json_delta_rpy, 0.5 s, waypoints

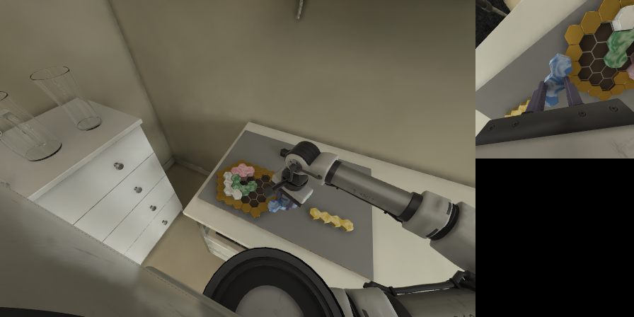R 558 -2 87, 0 0 -100, 41 91 0, 34. Base. Camera 242 31 624, 61 26 -75, 40 -92 0

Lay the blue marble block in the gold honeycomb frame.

{"arm": {"position": {"x": 18.7, "y": 78.4, "z": -16.6}, "rotation": {"roll": 0.3, "pitch": 0.0, "yaw": 21.1}, "grip": 0.00}, "base": {"forward": -0.1, "left": 0.0, "turn_left": 0.0}}
